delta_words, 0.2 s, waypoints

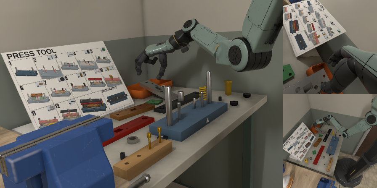R 19 198 1158, -30 92 26, -93 -34 12, 69, tips 19 12 149, 31 100 151, 8 100 150, -14 48 80. Base. Camera 306, -2 24 97, 100 8 0

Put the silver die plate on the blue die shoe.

R right 5 down 1 near 5 tipnear 5 cw 16 tipleft 4 open 1t500500500i500500500m500501500r500500499 B501500500
